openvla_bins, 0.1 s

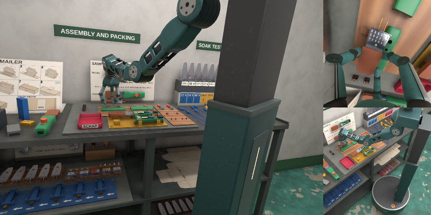R -297 -37 1132, -8 96 27, 14 28 -95, 53, tips 0 -50 153, 16 9 153, -30 18 152. Base. Camera 357, 8 -96 -27

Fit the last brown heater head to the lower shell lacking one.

136 129 111 128 128 128 65 128 128 128 128 128 128 128 128 128 128 128 128
